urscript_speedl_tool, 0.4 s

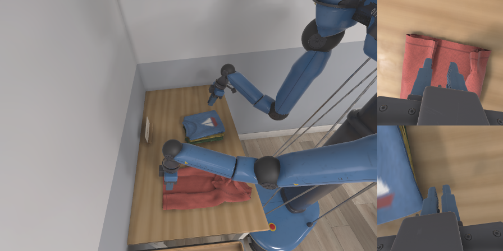R 86 727 801, -38 92 -4, -10 0 100, 10. L -132 737 305, -19 97 -15, -10 13 99, 27. Base. Camera 815, -5 76 65, 100 6 0

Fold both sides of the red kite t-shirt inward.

speedl(in_tool([-0.011, -0.016, 0.063, 0.00, -0.08, 0.00]), a=5) # right
rq_move(227) # right
speedl(in_tool([-0.099, 0.093, -0.041, -0.27, -0.13, -0.06]), a=5) # left
rq_move(162) # left
set_base([0.000, 0.000, 0.000])
